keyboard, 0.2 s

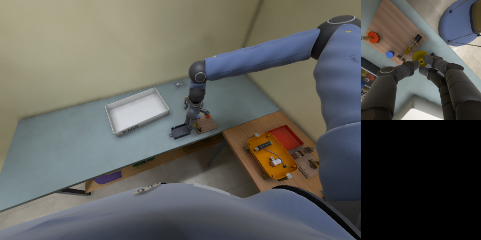R 73 704 443, -1 100 -1, -52 -1 -85, 1, tips 0 -14 176, 15 14 178, -15 6 176. Base. Head 3 57. Camera 1608, 0 84 55, 100 0 0

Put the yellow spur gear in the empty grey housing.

> a31 f1 s8 e1 x1
